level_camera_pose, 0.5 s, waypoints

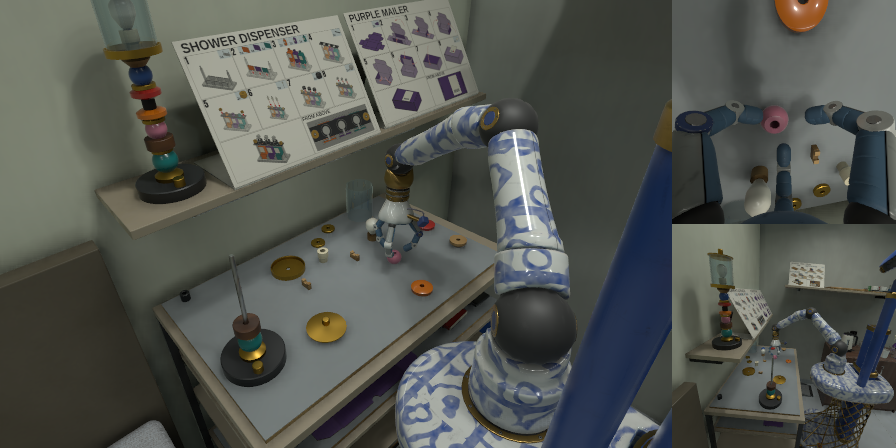R 122 677 915, -5 99 -15, -99 -8 -15, 51, tips 0 -34 135, 29 17 135, -29 16 135. Base. Camera 734, -3 54 84, 100 5 0
R530669479495599485401492485051t500500500i500500500m500500500 B500500500

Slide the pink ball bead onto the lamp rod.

R530676478m500501500
